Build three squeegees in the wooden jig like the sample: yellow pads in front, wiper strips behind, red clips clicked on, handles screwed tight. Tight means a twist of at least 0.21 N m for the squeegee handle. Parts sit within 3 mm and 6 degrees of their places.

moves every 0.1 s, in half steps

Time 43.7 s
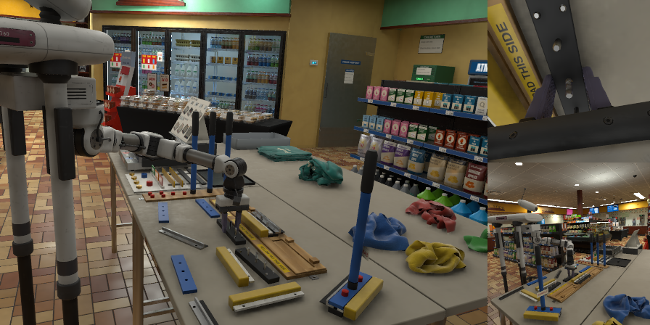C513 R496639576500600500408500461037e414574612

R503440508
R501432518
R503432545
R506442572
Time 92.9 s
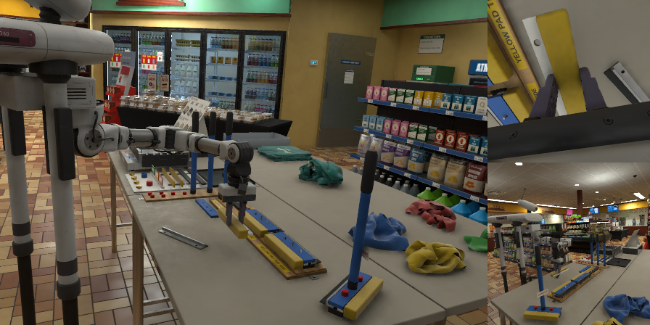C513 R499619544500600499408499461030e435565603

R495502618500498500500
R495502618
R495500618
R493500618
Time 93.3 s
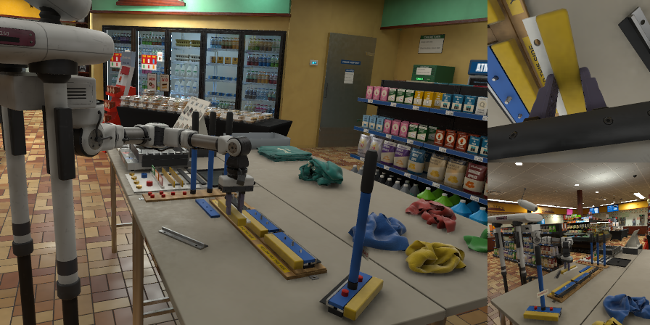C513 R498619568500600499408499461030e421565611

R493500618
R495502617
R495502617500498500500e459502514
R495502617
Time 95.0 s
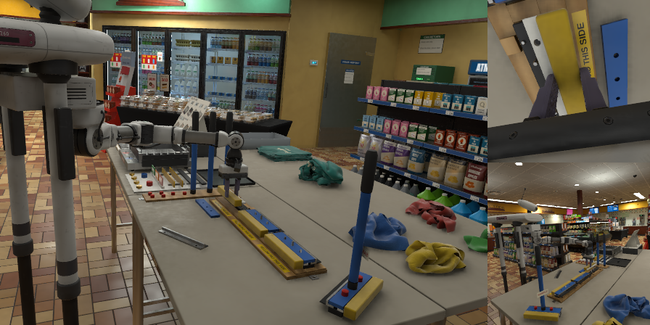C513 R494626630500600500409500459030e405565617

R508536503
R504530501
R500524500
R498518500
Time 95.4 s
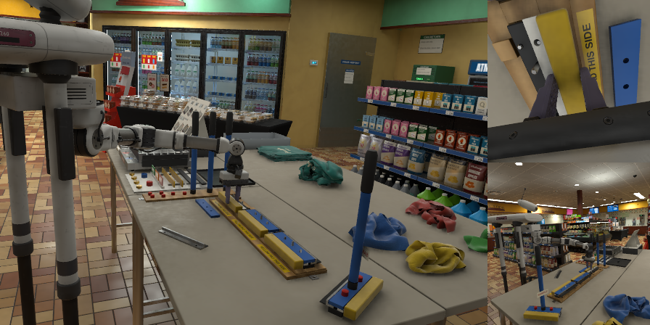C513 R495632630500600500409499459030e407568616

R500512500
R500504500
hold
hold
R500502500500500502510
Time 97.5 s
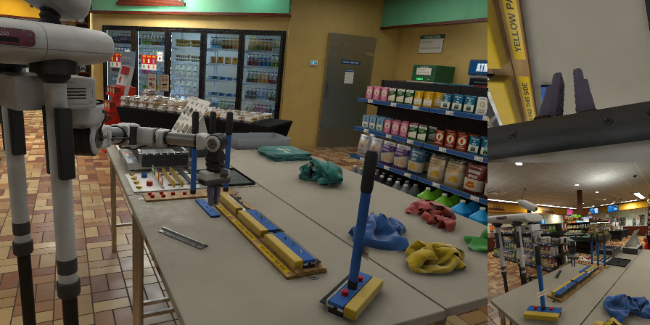C513 R476622590500600500424500435014e392567619

R450500389500478500500
R450500389500480502500
R451502392498480502500
R454506398498480500500
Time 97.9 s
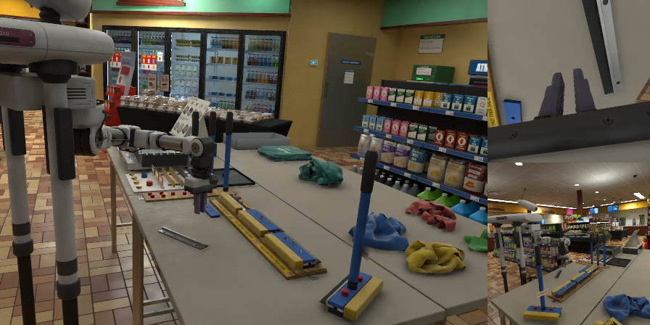C513 R467623568500600500434500425014e392570618

R459510409498482500500e521522493
R468516431500486500500e519528493
R479520452500490502500e517522494
R489514476
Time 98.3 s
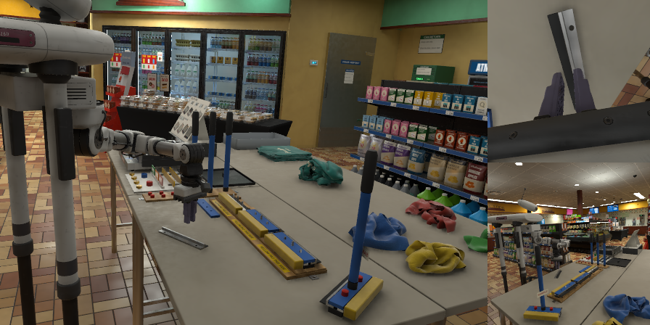C513 R461626555500600500441500419014e396574617

R495506491
hold
hold
R500518502
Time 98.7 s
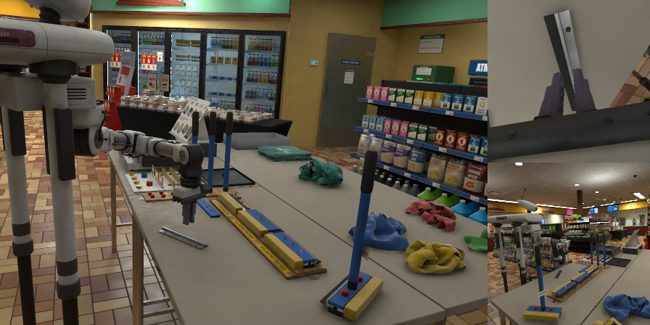C513 R461626555500600500441500419014e397575617

R498536502498500498500
R498554502
R498560502
R500554502
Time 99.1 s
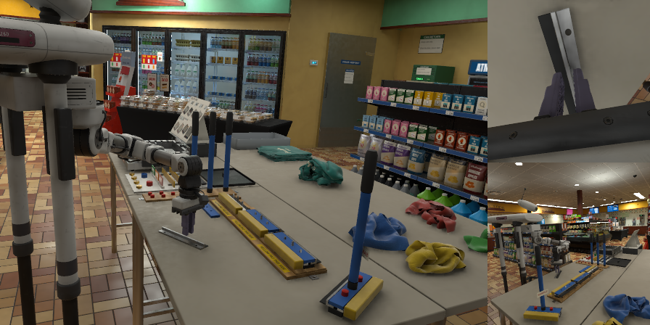C513 R460637555501600499441500419014e394579616

R500538500
R500520498
hold
hold
R500500500500500500486
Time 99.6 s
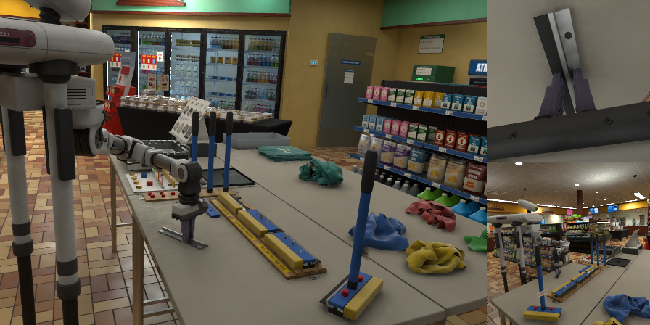C513 R460641555501600499441500419014e394581616

hold
hold
hold
hold
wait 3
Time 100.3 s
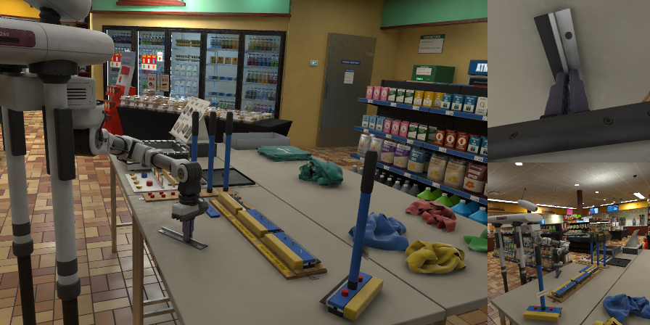C513 R460641555501600499441500419005e394581616

R500480500
R500458502e502488502
R505438509500502500500e503478505
R511430520500504500500e503468507
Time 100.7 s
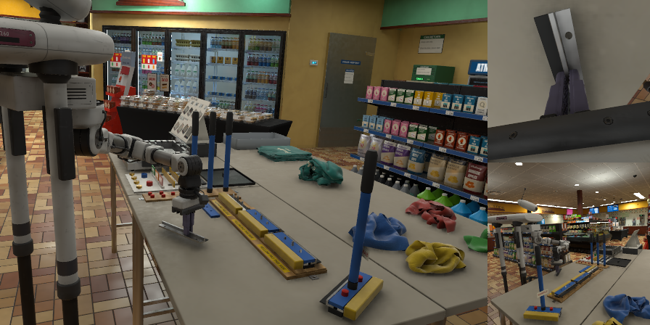C513 R460634556501600499441500419005e394578616

R528432545500508500500e501462508
R542442569500512502500
R554462587500516502500
R559480594500516500500
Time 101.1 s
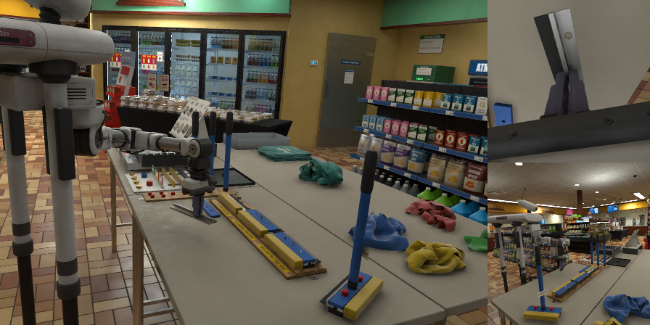C513 R468622568500600499435499424005e394570618

R560494598500518498500
R560500598502518498500
R560502598502518500500e518492499
R561502596502518500500e529494496
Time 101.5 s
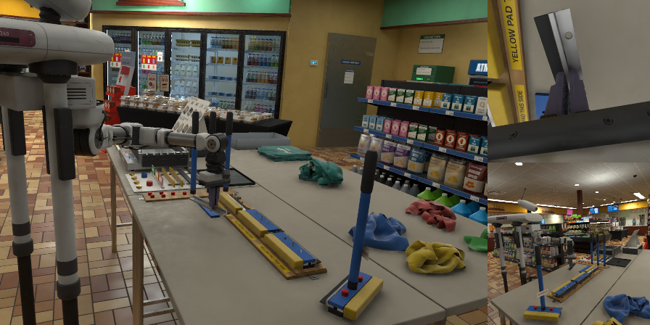C513 R480621588500600499426500433005e396567618

R560502598500518500500e529494496
R560502598502518498500
R560502598502518498500
R563502596502518498500
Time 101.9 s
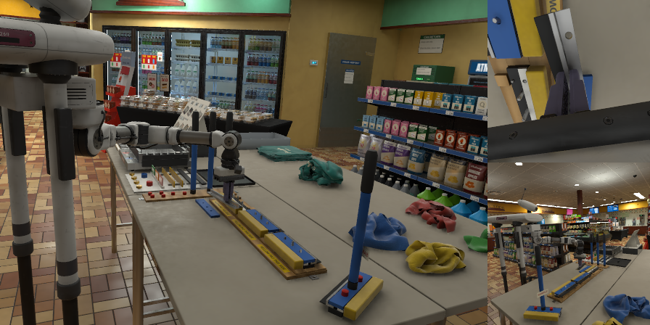C513 R492621608500600499418500443005e403565617

R562502598500518500500
R560504598502518500500
R555508591502516500500
R549512578502514498500
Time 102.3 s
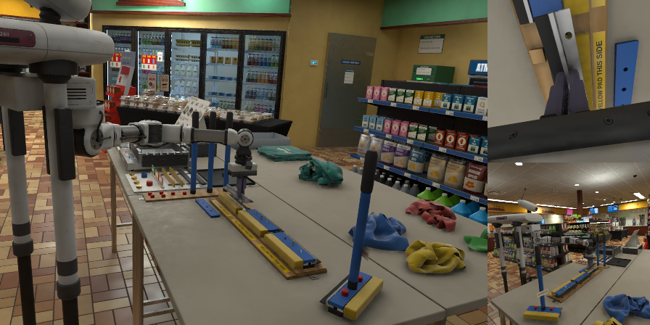C513 R504622627500600499411499454005e416563614

R538516560502512498500
R526520542502508500500
R513516522502504500500
R505508507
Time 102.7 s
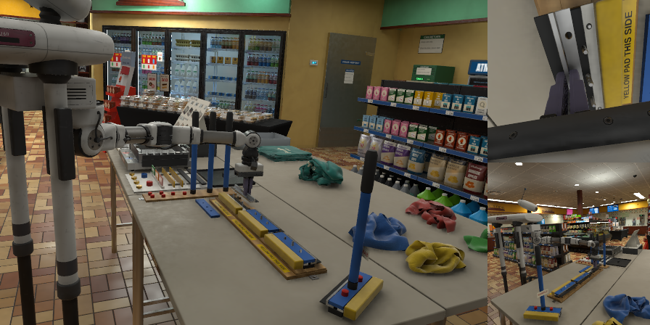C513 R510625636500600499409500459005e424564610

hold
hold
R494516497
R490532497
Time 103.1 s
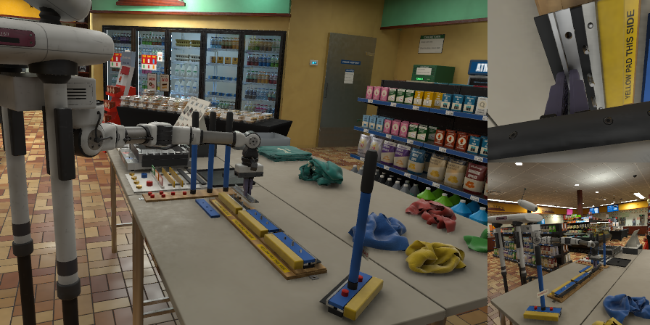C513 R510626636501600500409500459005e424564610

R490538497
R496532499
R500526500
R500520500
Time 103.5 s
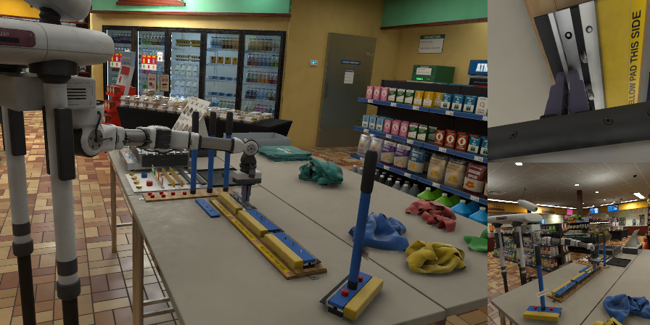C513 R509633636501600499409500459005e423568610

R500510500
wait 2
R500504500500500500510
R500502500500500500511
R500500500
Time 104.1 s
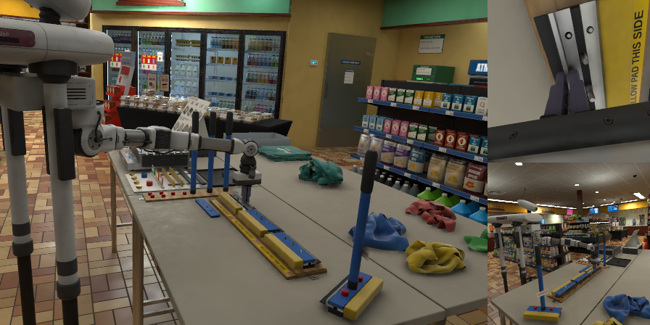C513 R509633636501600500409501459005e423568610

hold
hold
R498496500
R498482500
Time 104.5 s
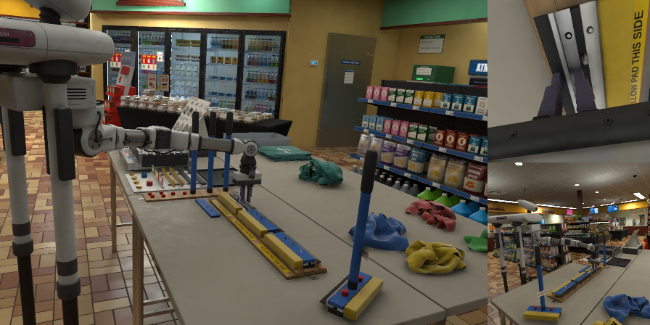C513 R509633636501600500409501459016e423568610

R496466499500500500530
R478456499
R452456497
R424466497500498500500e414496534
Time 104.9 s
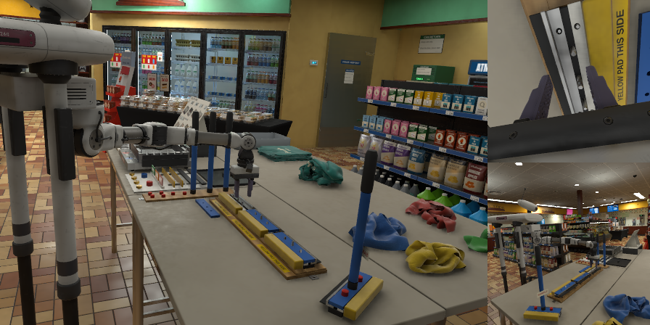C513 R504625636501600500409501459046e417564613

R406478496
R398492495
R396498495500498502500
R404506494
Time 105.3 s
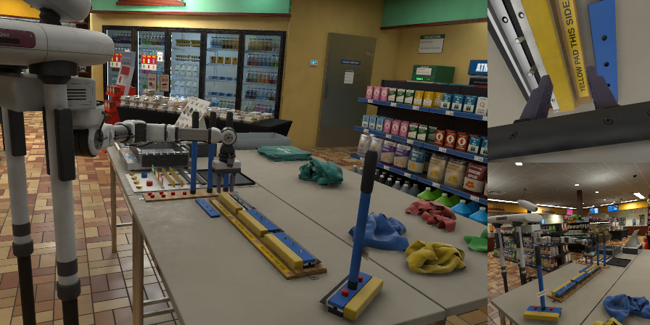C513 R484622635501600501409501458046e395564619

R416510494
R438518495
R458520496
R480516499
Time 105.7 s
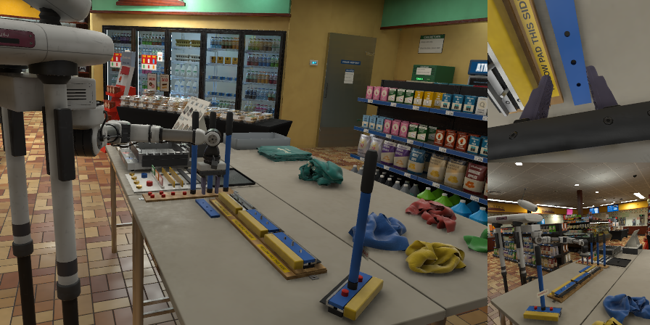C513 R471625634500600501409501458046e382566619

hold
hold
hold
R498516500
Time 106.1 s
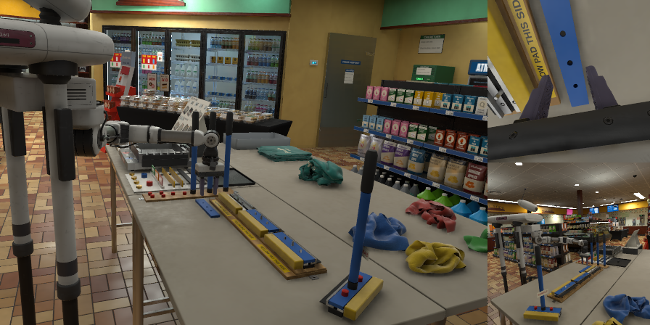C513 R470626634500600500409500458046e381567619

R496536501498498500500
R496554501
R498558500
R500550498
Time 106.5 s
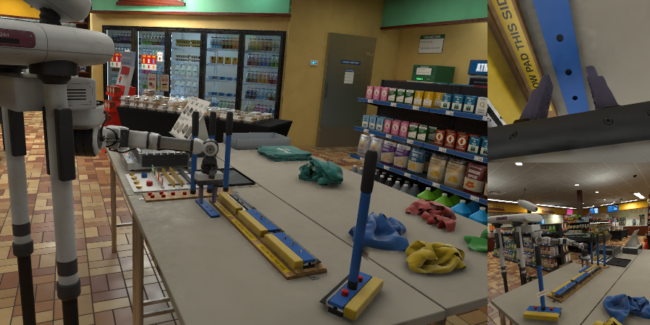C513 R469637634500600499410500457046e381571619

R500536500e501526494
R500518500e501516496
hold
hold
R500500500500500500460
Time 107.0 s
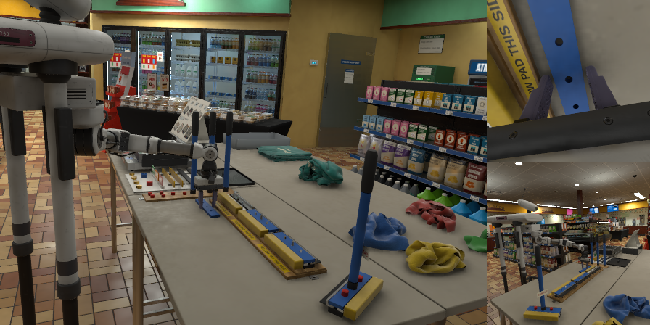C513 R469640634500600499410500457046e381574618

R500500500500500500460
R500500500500500500460
R500500500500500500462
hold
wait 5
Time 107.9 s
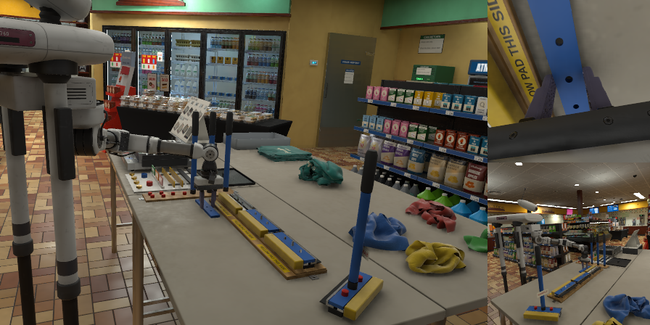C513 R469640634500600499410500457037e381574618

R500482500
R500464500
R504444503
R514434504
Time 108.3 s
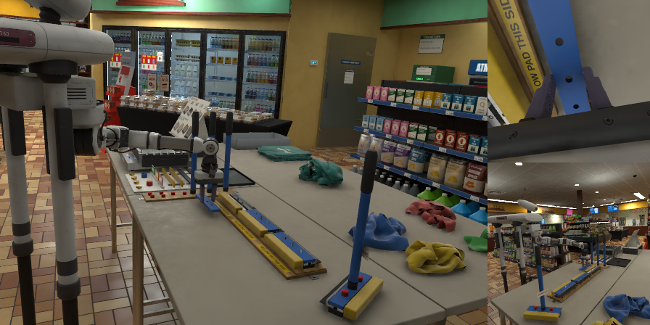C513 R470633634500600500410500457037e381571619

R537430508500502500500
R561438511
R585458513
R595480514500502500500
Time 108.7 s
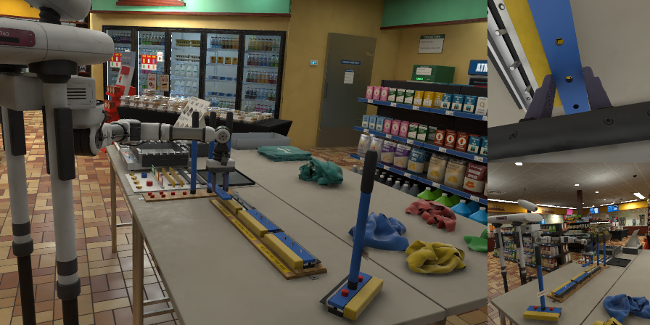C513 R483621636500600499409500458037e392564619

R593496514502502500500
R583504514502502500500
R565508512
R547510509
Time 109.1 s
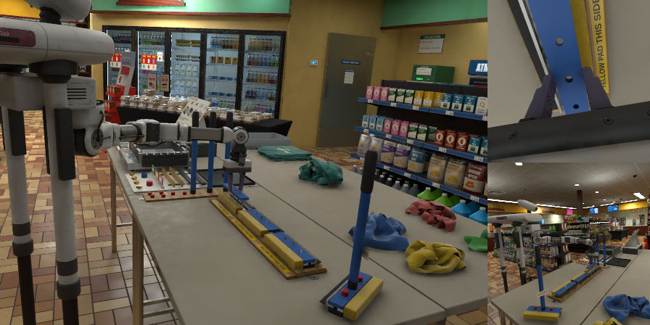C513 R499622639500600499409499459037e411563615

R524508504
R508504501
hold
hold
hold
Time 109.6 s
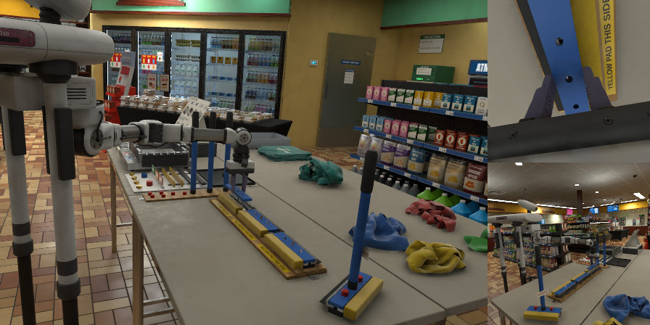C513 R501623639500600500409500459037e414563614

R502516500
R504530501
R504536501
R502528502
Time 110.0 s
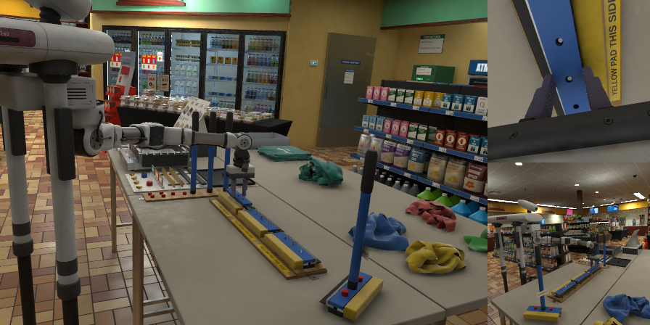C513 R501628639500600499409500459037e415565613

R500522500
R500518500
hold
R500506500
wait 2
R500502500500500500510
R500500500
hold
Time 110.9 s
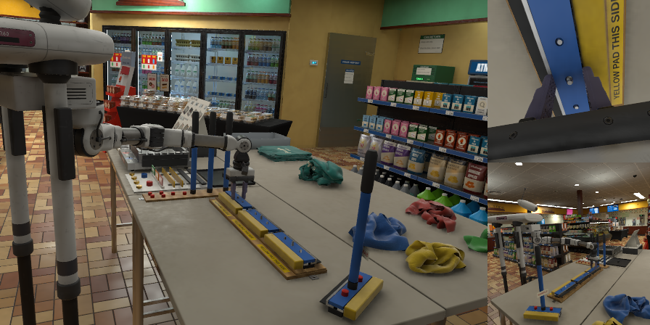C513 R501630639500600499409499459037e416567613

hold
hold
hold
hold
R500496500
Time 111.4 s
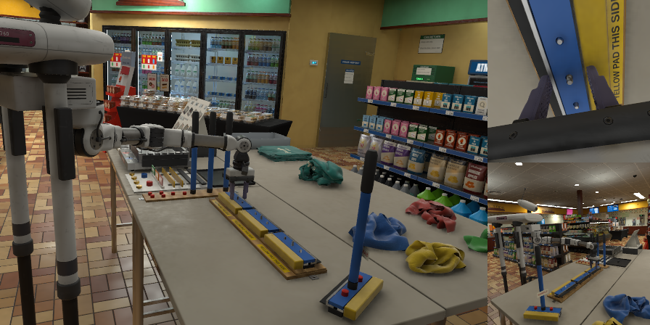C513 R501630639500600500409500459047e415567613

R498482502
R490466502500500500480
R461462506
R430468512e424496523
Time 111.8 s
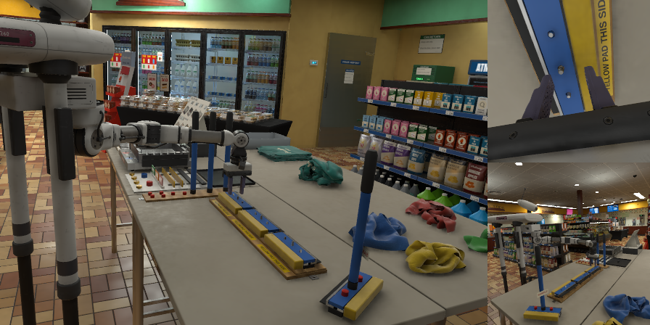C513 R496624640500600500409500459035e412564615

R405480514e399502526
R393490514
R387498516
R387498516
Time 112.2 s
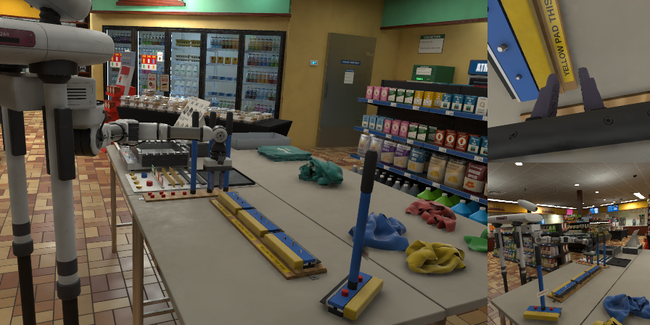C513 R474623643500600500409500459027e390564619

R387500516498502500500
R387500516
R386500518500500500500
R386500518
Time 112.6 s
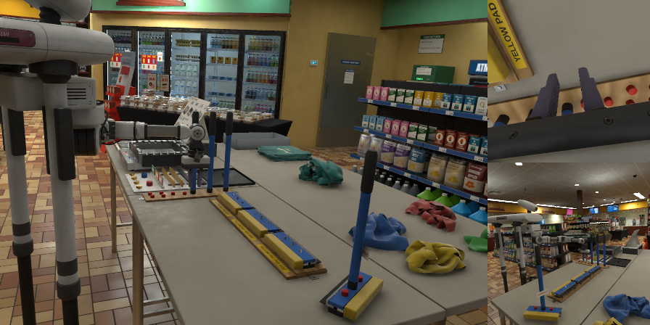C513 R451622646500600501409501459027e368564618

R386500518e401508475
R387500516498500500500
R388502516
R388502516
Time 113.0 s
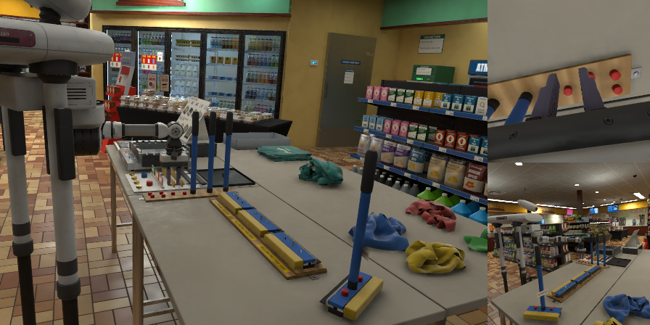C513 R428623649501600500409501459027e348565613

R397506515
R407510513
R430516510
R452520507
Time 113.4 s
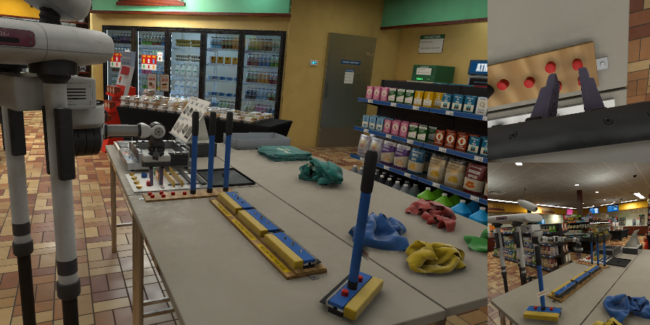C513 R410625651501600500409501459027e334566605

R477514505
R492506501
R500500500
hold
R500502500
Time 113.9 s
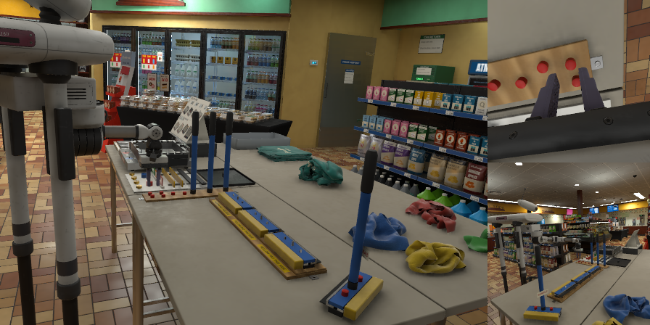C513 R408626652500600500409500459027e333566604

R498516500
R494530501
R494544501
R498550500
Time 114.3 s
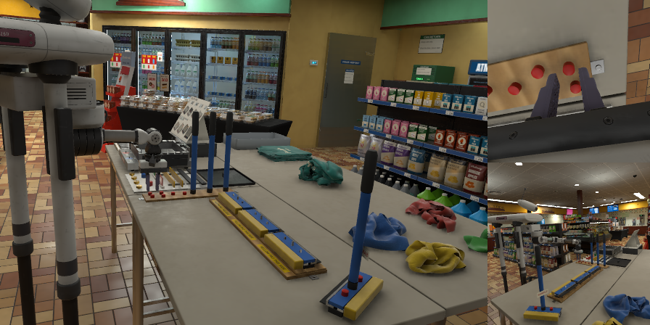C513 R407633652500600500409500459027e332568603

R500544500e503526496
R500532500e503522496
R500516500
R500506500
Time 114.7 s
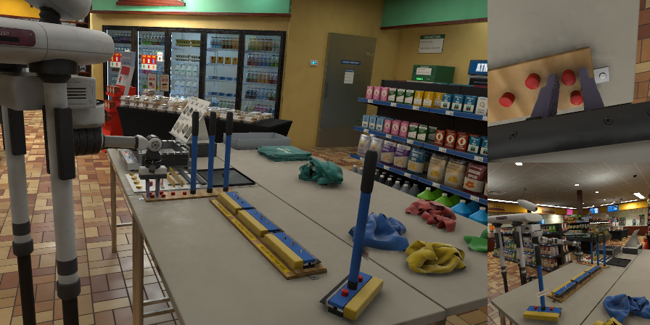C513 R407639652500600500409500459027e333573603

hold
R500500500500500500473
hold
hold
hold
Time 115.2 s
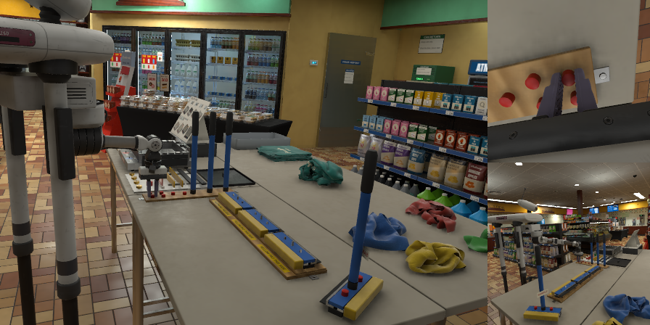C513 R407639652500600500409500459017e333573603

hold
hold
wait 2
R500480500
R502458498
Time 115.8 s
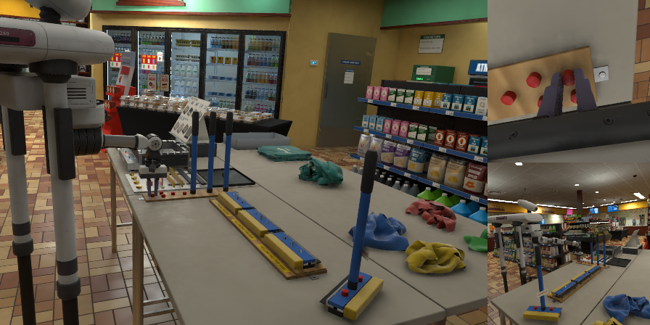C513 R408636652500600500409500459017e333572603

R513438492
R529432482
R558440466
R580456451
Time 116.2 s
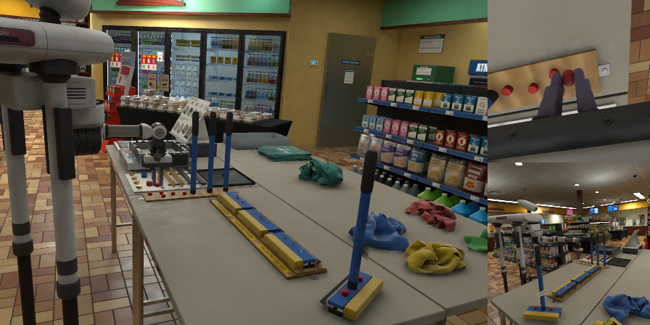C513 R416624647500600500409500459017e335566605

R596476439e556498533
R600488438e566504534
R602498436e572508533
R602500436e578502532
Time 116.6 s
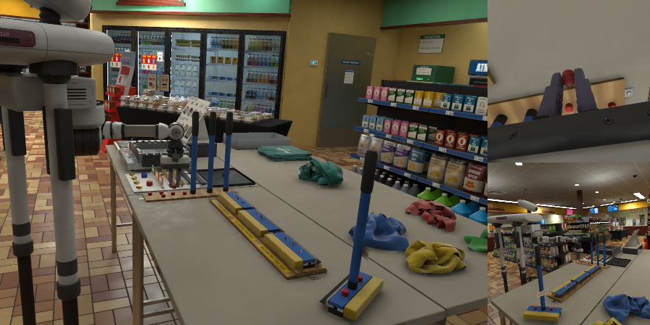C513 R436622634500600500409500459017e347565612

R600500436e583504528
R600500438e587508525
R600500438
R602502436
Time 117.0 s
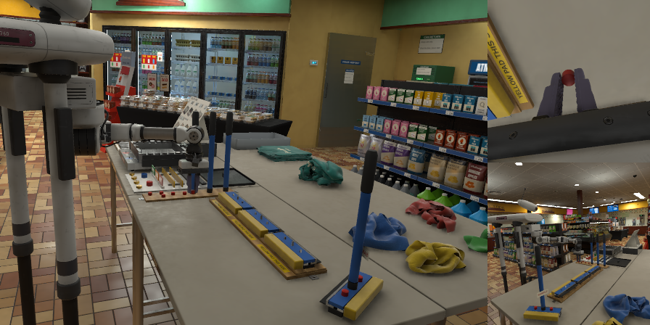C513 R457622622500600500409500459017e365566618

R602500436
R602500438
R600500438
R600500438502500500500
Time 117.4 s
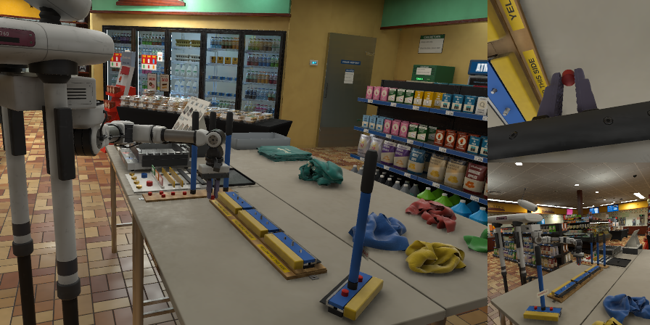C513 R478622609500600500409500459017e386566619

R600500438e607502488
R600500438e608508480
R600502438e607502473
R602502438e606498467
